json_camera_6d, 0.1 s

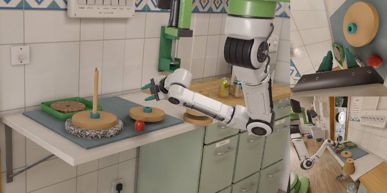R 8 -14 1701, -60 22 77, 28 96 -6, 40. Base. Camera 586, 7 -96 -26
{"arm": {"position": [0.008, -0.014, 1.701], "rotation": [0.750, -0.182, 0.635, 0.282, 0.958, -0.059], "gripper": 0.040}, "base": [0.000, 0.000, 0.000]}

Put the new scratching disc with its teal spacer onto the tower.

{"arm": {"position": [0.047, 0.013, 1.694], "rotation": [0.828, -0.133, 0.545, 0.168, 0.986, -0.014], "gripper": 0.040}, "base": [0.000, 0.000, 0.000]}
